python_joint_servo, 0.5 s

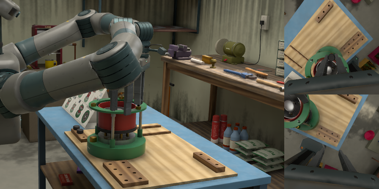R joints 126 58 -96 129 -60 98 -126, 415 -284 267, 0 0 -100, 30 -95 0, 60. L joints 116 4 -98 84 -64 87 -140, 566 -84 240, 0 1 -100, -61 -79 0, 28. Torso joints 626. Base. Camera -115 -1632 646, 40 89 -22, 92 -40 4
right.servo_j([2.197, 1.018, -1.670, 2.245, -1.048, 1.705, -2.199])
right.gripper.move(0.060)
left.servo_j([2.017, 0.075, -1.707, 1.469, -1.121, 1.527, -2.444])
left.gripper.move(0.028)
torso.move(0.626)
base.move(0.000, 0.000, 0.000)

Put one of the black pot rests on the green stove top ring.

left.servo_j([2.006, 0.077, -1.712, 1.481, -1.131, 1.515, -2.437])
left.gripper.move(0.020)
